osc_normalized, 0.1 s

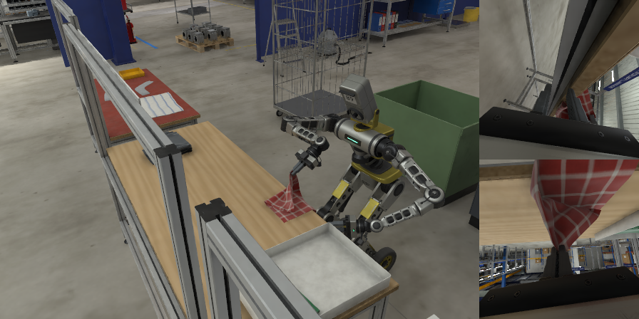R 528 16 945, 85 -1 -52, -6 99 -13, 3. L 497 265 752, 74 -66 -14, 17 -2 99, 30. Base. Camera 1518 1266 1977, -42 -75 -51, -86 51 -6

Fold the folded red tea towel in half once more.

[0.006, -0.038, 0.008, 0.064, 0.010, -0.052, 1.00, 0.000, 0.000, 0.000, 0.000, 0.000, 0.000, 0.46, 0.000, 0.000, 0.000]
